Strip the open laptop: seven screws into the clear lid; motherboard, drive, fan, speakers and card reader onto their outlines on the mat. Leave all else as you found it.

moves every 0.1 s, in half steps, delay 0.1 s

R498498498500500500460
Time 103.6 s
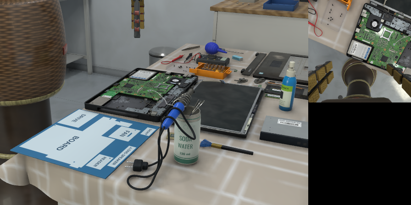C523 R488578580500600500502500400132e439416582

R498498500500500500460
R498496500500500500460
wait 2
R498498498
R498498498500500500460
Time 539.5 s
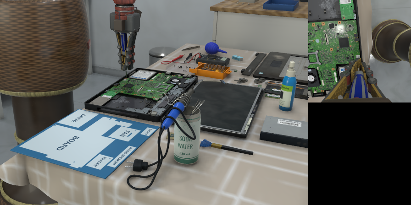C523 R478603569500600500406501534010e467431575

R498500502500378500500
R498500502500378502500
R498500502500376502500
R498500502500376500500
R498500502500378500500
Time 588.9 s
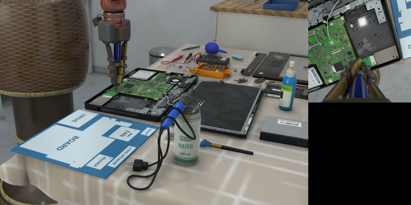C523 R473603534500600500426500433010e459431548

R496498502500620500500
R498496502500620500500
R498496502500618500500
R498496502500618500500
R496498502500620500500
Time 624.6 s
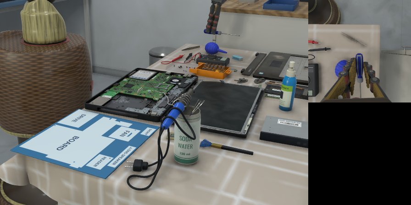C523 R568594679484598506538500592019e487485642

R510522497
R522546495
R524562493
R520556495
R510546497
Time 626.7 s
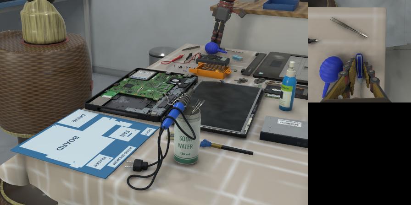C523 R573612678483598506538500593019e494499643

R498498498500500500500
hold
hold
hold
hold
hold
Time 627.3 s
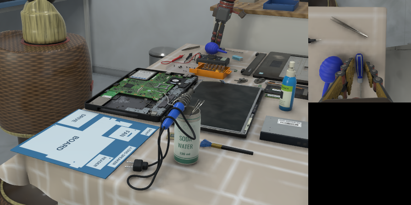C523 R573613678483598506538501593029e494500643

R502468496
R506438496500500500494
R508418494500506498500
R500426496500516498500
R484446503498546496500
R463468510496576494500
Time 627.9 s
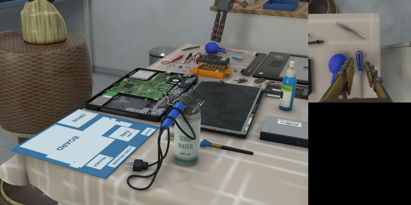C523 R575598677485599507545500589029e490490641

R447486515492596494500
R443490515490606493500
R443494515488610495500
R443494515488610497500
R441492517488610499500
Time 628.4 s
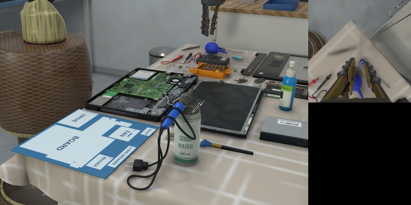C523 R562596682498600508597500523023e477474643

R443494515490610501500
R451504511492608504500
R464518508494604504500
R480526503496586502500
R490526499498564502500
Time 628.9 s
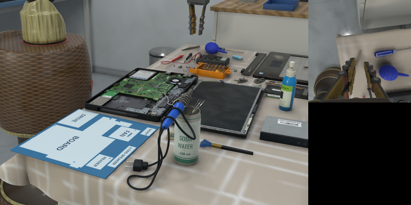C523 R551597685500600501582500442023e472470646

R496516498500534502500
hold
hold
hold
hold
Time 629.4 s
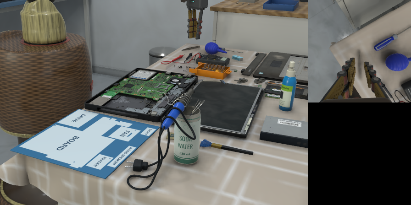C523 R550602686499600500561500421023e473472647

R496524498500502500500
R496548498
R494554496
R498536498
R496524498
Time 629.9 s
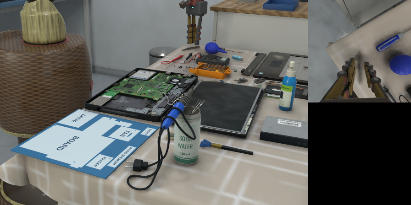C523 R550609686499600500561500421023e475476649

R496520498
R498510498
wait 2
R498498498500500500490
R498498498500500500490
R498498498500500500490
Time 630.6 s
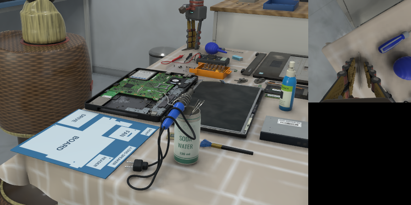C523 R550614685500600500561500421023e477478649

hold
R498496498500500500489
hold
hold
hold
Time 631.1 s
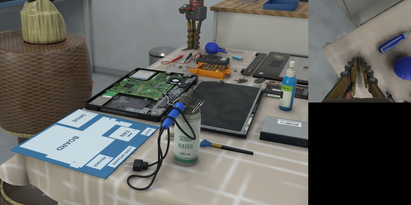C523 R550614685499600500561500421011e477478649

hold
R498496500
hold
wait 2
R498460494
R497428486502496498500
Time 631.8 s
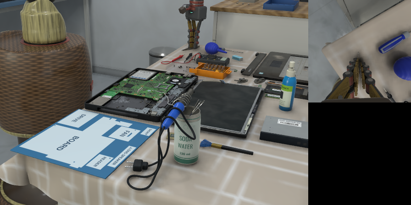C523 R550614685499600500561500421005e476477649

R489428451504482494500
R473464412506468494500
R468488388506460494500
R472492384506458494500
R470494386506458496500
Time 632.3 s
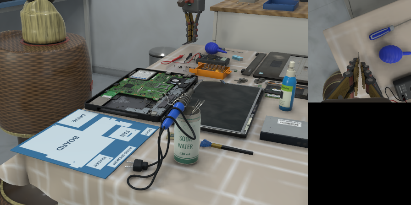C523 R546603671503600504574500433005e469466638

R468494386508458496500
R468494386508458496500
R468494384508458496500
R468494386508458496500
R468496386508458498500
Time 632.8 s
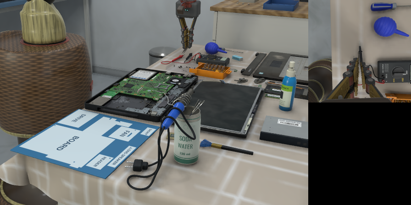C523 R537602639504599514595500468005e462457618

R468494386508458498500
R470494386508458498500
R468494386508456498500
R468496386508456500500
R468496386508458502500
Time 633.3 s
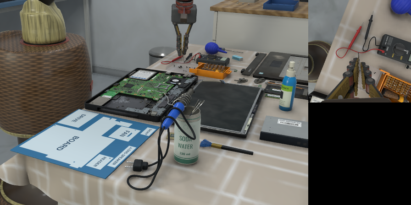C523 R529602614500598522600500500005e460456604

R468496388508458502500
R472498398506462502500
R475502412504468502500
R487512441502478502500
R496520468500488502500
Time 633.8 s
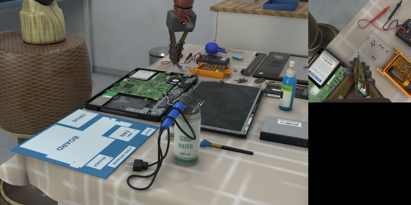C523 R522602587491596528594499533005e460459590

R499516490
hold
R498496502
hold
hold
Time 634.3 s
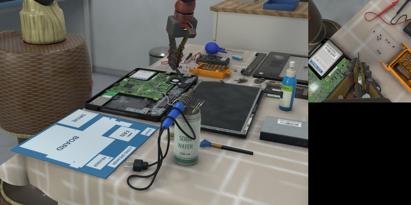C523 R521605583489595527593500538005e463461587

hold
hold
R500498504
hold
hold
hold
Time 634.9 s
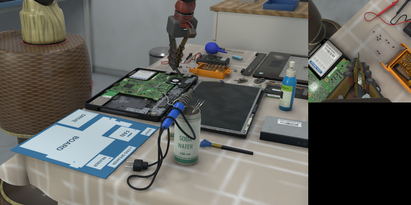C523 R521605583489596527593500538005e463461587

R498498502
R498498504
R498500504
R500502502
R500502500
R500500496
hold
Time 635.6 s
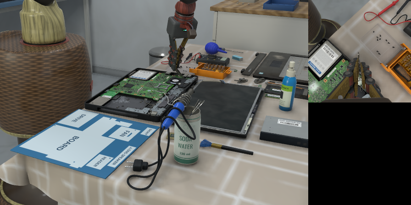C523 R522606584489596527593500538005e463462587

hold
hold
R500498500500500500495
hold
hold
R498496502
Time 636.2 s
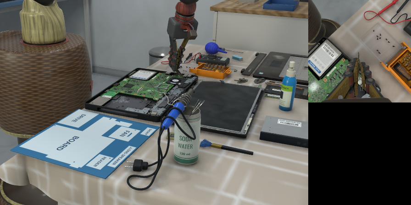C523 R522606583489596527593500538005e464462587

hold
hold
hold
hold
hold
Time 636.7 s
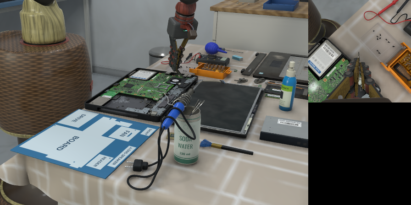C523 R522606583489596527593500538003e464462587

R498494500
R496490502
R496486502
R498484502
R498484500
